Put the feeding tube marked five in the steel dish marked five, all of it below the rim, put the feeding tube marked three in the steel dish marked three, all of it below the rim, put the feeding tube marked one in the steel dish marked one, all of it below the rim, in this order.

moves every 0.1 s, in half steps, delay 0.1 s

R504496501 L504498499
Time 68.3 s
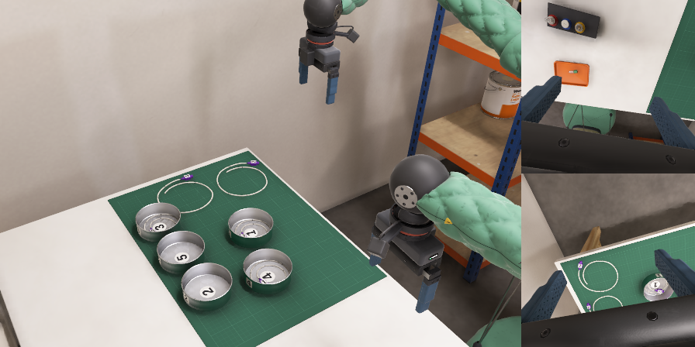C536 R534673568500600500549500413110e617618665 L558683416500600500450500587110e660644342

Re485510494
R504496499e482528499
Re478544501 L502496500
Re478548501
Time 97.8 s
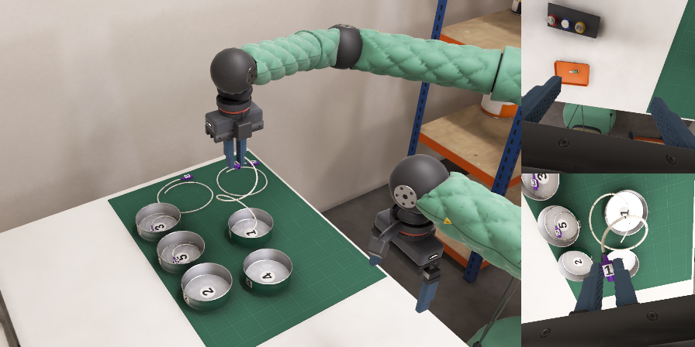C536 R485678497500600499586500552014e555653599 L558683416500600500450500587110e660644342

hold
hold
hold
hold
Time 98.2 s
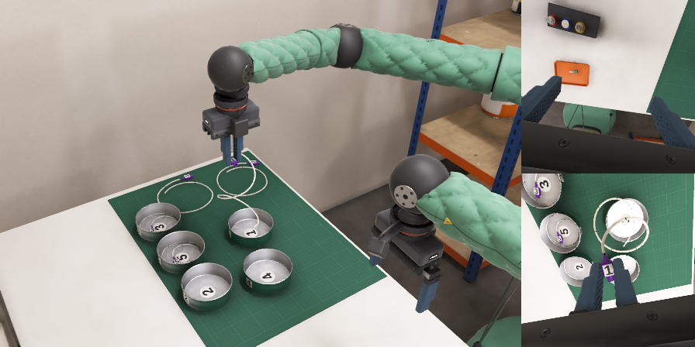C536 R484679500500600500586500552014e556653601 L558683416500600500450500587110e660644342

R502506500
R502520500
R504542497
R504560497e497526494
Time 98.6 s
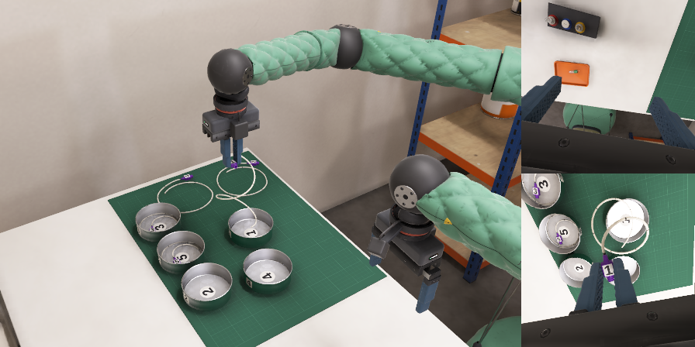C536 R484681500500600500586500552014e556654601 L558683416500600500450500587110e660644342

R508568499e497524494
R516562498
R528558496
R534552495
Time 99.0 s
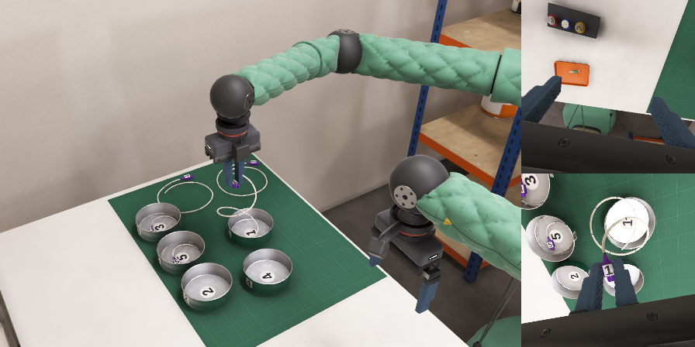C536 R485695499500600500586500552014e557659603 L558683416500600500450500587110e660644342

R536552499
R531556502
R517564508
R508574513e502530500
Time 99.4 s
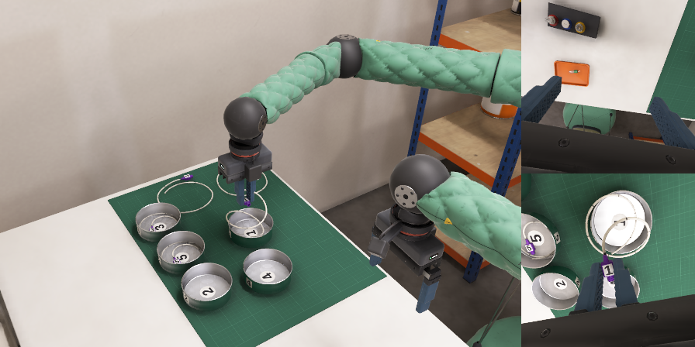C536 R492708499500600500586500552014e559664607 L558683416500600500450500587110e660644342

R502578514e502524500
R502572512e502526498
R503570510
R503558508
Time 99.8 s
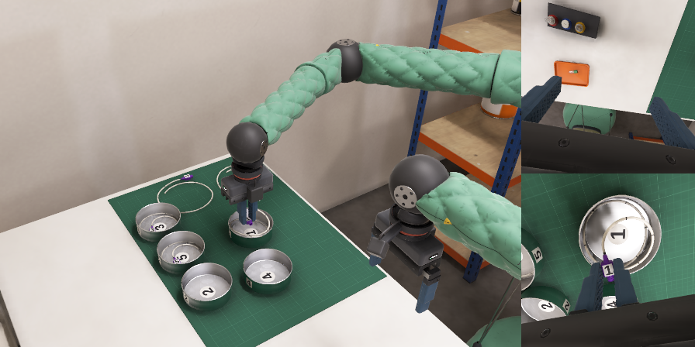C536 R492725502500600500586500552014e560669610 L558683416500600500450500587110e660644342

R503546504
R502534502
R502518500
R502506500
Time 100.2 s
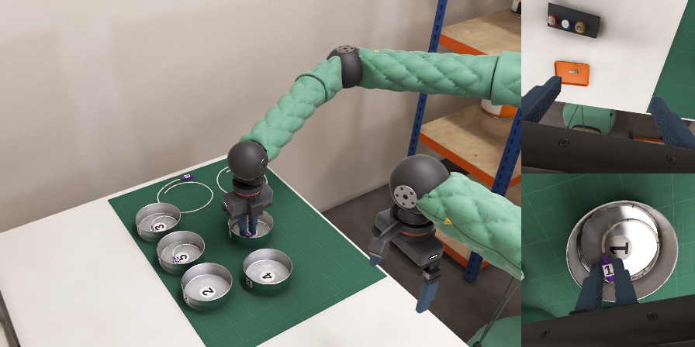C536 R492736503500600500586500552014e561673610 L558683416500600500450500587110e660644342

hold
hold
R502496500500500500510
hold
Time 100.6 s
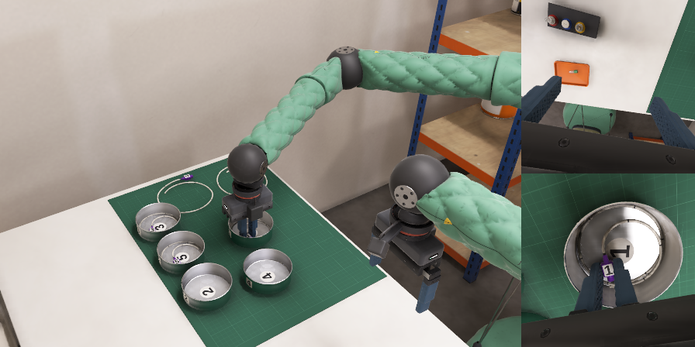C536 R492737503500600500586500552014e561674610 L558683416500600500450500587110e660644342

hold
hold
R504494499
R504484499
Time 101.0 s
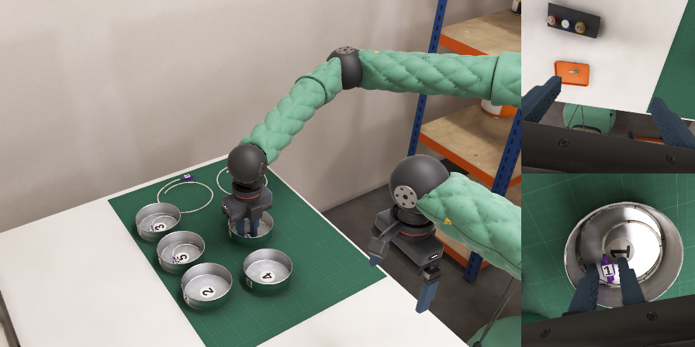C536 R492737503500600500586500552024e561674610 L558683416500600500450500587110e660644342

R502468500
R502442500
R504420499500500500536
R504406499e490468485
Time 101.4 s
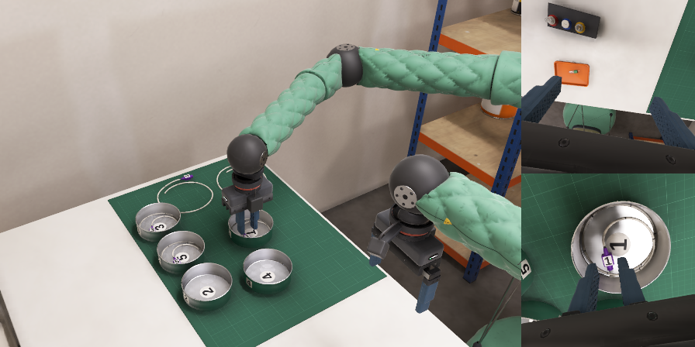C536 R492729503500600499586500552024e561672611 L558683416500600500450500587110e660644342

R502400500
R502404500
R502414500
R504440499
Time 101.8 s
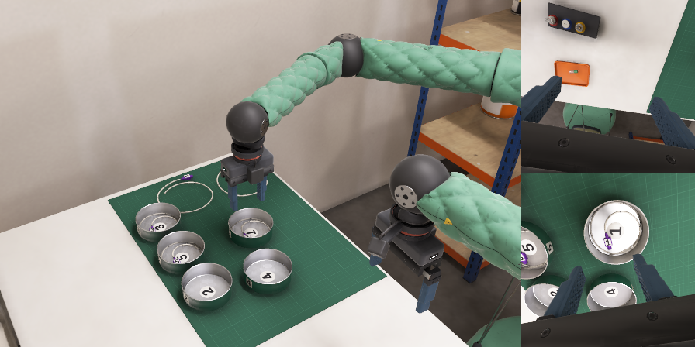C536 R492709503500600499586500552060e560665611 L558683416500600500450500587110e660644342

R502458498
R502482500
hold
hold
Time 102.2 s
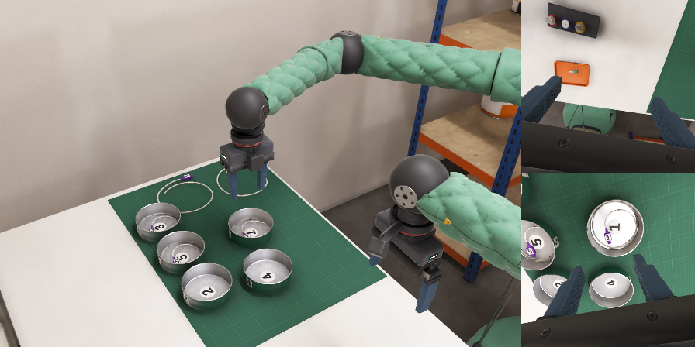C536 R492702503500600499586500552060e560662610 L558683416500600500450500587110e660644342

hold
hold
hold
hold
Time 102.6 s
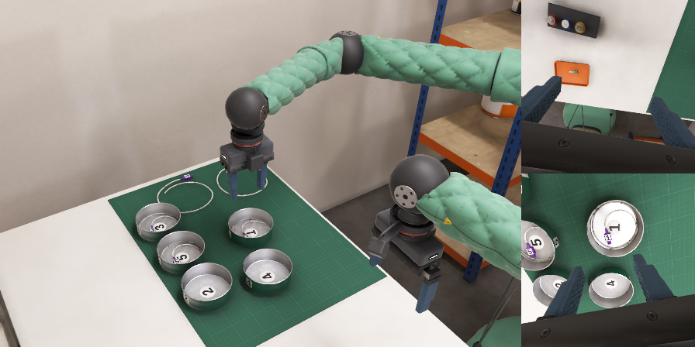C536 R492702503500600499586500552060e560662610 L558683416500600500450500587110e660644342

hold
hold
hold
hold
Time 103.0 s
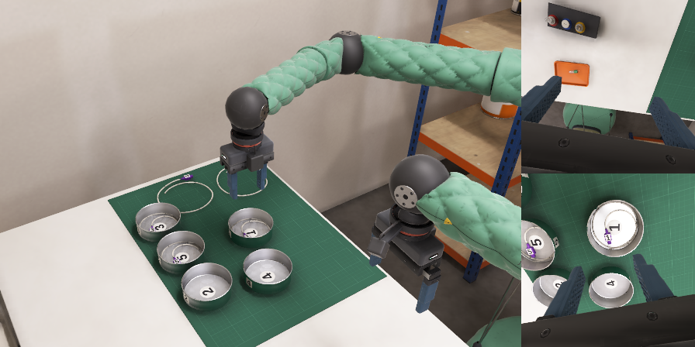C536 R492702503500600499586500552060e560662610 L558683416500600500450500587110e660644342

done
